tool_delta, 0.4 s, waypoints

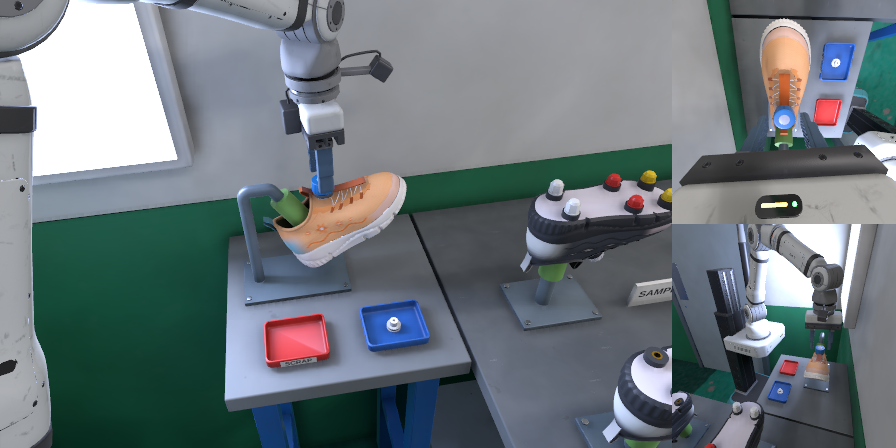R -39 393 599, 0 100 0, 25 0 -97, 46. Camera 592, -3 63 78, 100 5 0

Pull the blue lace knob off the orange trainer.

R500500508500500500500
